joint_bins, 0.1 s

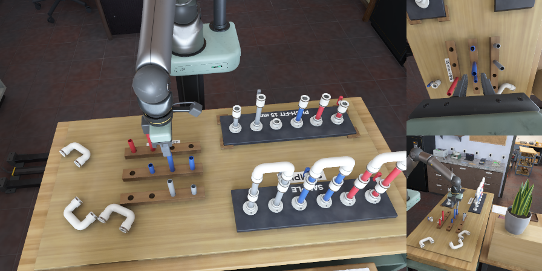R joints 3 34 -6 84 4 63 -100, 613 -70 155, 0 0 -100, 100 0 0, 30. Torso joints 527. Base. Camera 1077 13 803, -60 2 -80, 8 100 -4

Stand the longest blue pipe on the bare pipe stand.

128 129 128 129 128 126 128 70 128 128 128 128
